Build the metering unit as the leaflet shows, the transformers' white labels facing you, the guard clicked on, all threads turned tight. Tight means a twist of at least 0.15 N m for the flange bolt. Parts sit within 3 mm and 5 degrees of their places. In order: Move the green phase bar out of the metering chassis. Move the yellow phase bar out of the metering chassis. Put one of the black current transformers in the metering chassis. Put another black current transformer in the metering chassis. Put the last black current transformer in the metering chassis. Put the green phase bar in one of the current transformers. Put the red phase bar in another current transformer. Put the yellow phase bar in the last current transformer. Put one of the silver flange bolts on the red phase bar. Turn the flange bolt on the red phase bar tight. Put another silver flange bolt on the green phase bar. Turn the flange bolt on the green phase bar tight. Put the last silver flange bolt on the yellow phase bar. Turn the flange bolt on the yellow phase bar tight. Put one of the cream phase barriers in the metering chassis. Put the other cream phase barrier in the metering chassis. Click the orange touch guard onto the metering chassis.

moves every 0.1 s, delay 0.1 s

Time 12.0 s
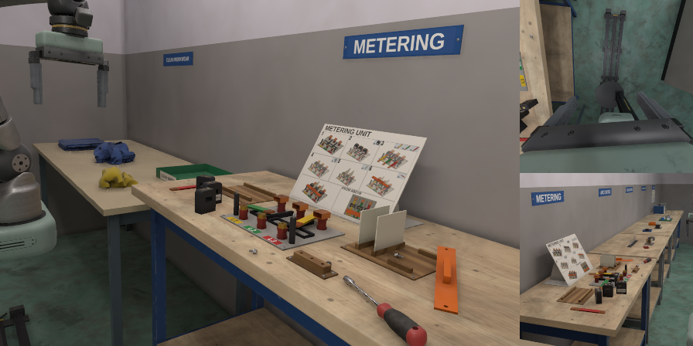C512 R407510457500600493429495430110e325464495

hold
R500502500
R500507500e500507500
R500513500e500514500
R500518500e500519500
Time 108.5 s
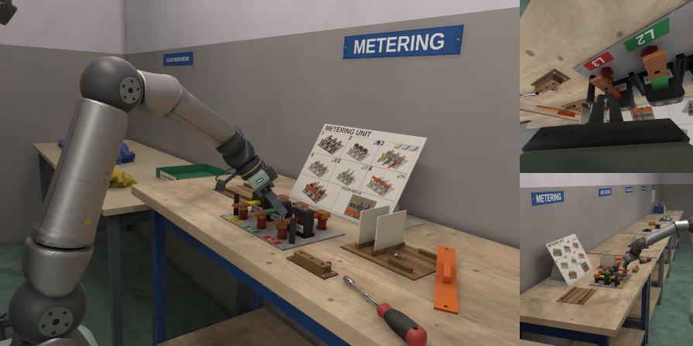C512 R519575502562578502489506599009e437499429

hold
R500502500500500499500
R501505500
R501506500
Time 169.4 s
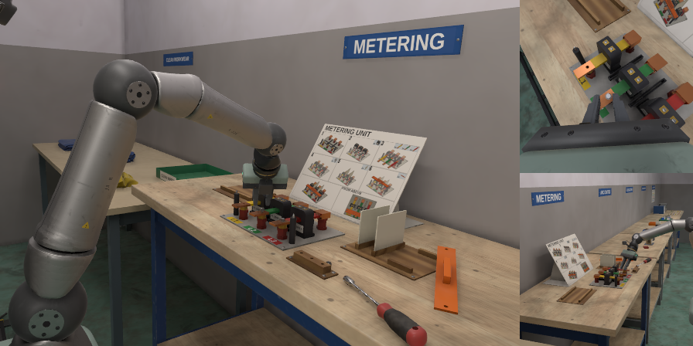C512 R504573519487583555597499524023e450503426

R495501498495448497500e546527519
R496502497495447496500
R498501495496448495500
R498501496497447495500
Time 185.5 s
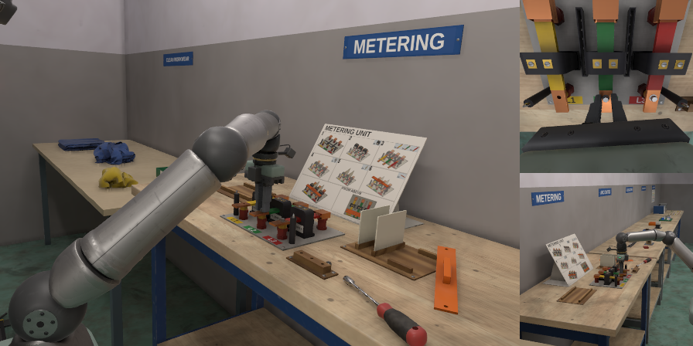C512 R505579521500600500565500424012e483527433

hold
hold
R500500499500503500500
R500500499500516500500
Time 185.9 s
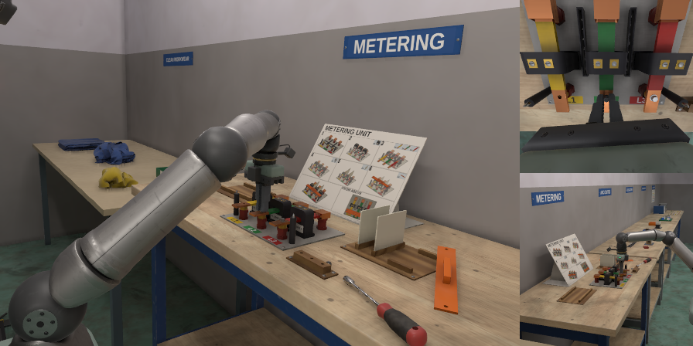C512 R505579521500600500564500423009e482527433

R500500499500531500500
R500500499500544500500
R500500499499552500500e489492503
R500500499499555500500
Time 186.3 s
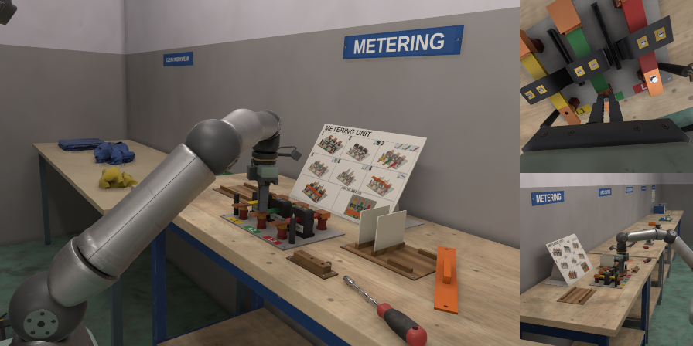C512 R505579521500600500508500400009e478523434

R500500499500556500500
R500500499499556500500
R500500499499556500500
R500500499499556500500e489493504
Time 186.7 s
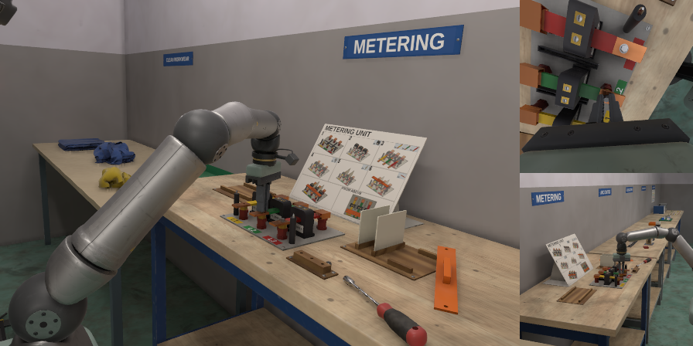C512 R505579521500600500430500428009e472519436

R500500499499556500500
R500500499499556500500
R500500499500556500500
R500500499500556500500
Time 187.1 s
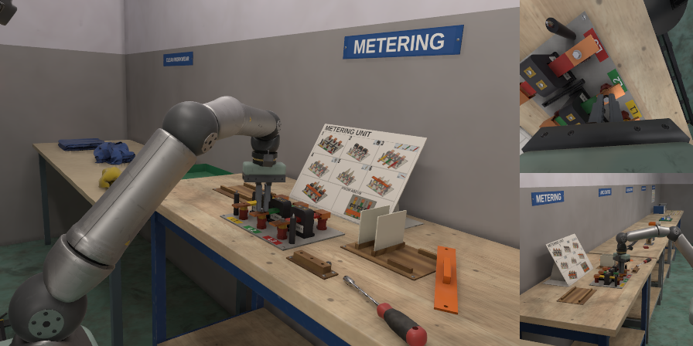C512 R505579521500600501400500504009e467516438

R500500499499556500500
R500500499499556500500e492497505
R500500499500557500500
R500500499500556500500
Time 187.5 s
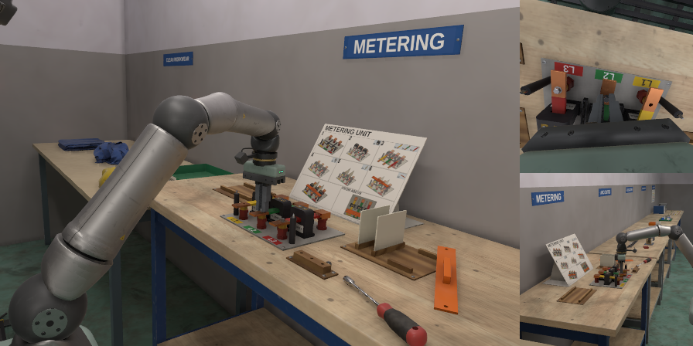C512 R505579521500600500438500578009e463514441

R500500499500556500500
R500500499500556500500
R500500499500556500500
R500500499500556500500
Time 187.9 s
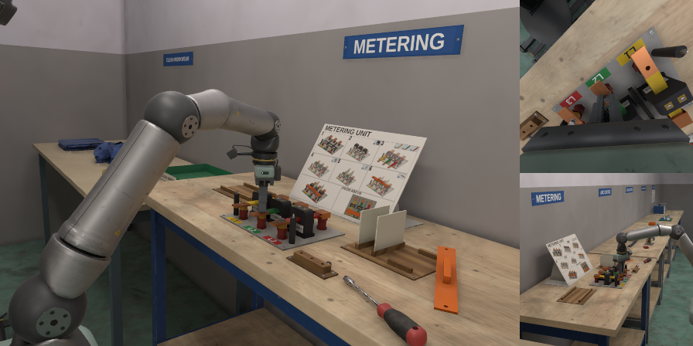C512 R505579521500600500507500600009e459512443

R500500499500556500500
R500500500500556501500e495499505
R500500500500554501500
R500500500500548500500
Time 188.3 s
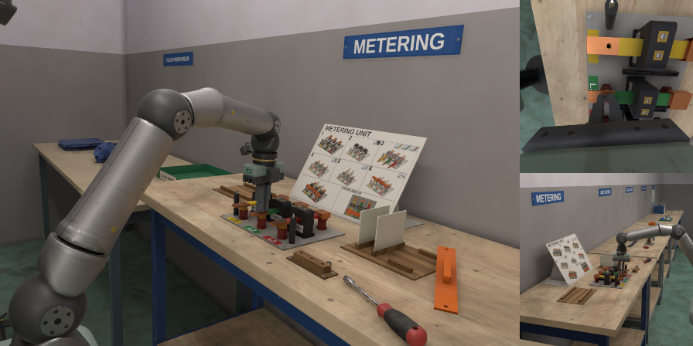C512 R505580521500600500585500552009e455511446

R500500500499538500500
R500500500499522500500
R500500500500507500510
R500500500500501500508
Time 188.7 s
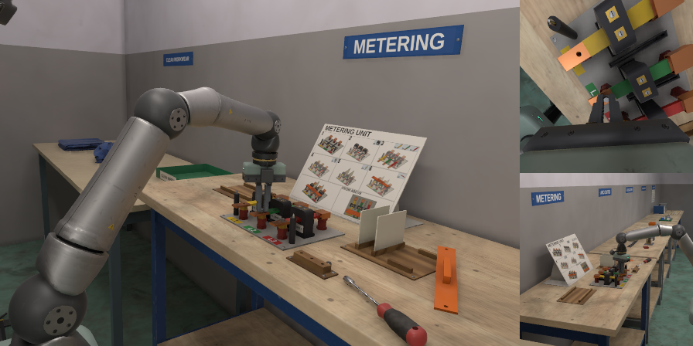C512 R505580521500600500598500518012e453511447

R500500500500497499500
R500500500500484499500
R500500499500469500500
R500500500500456500500
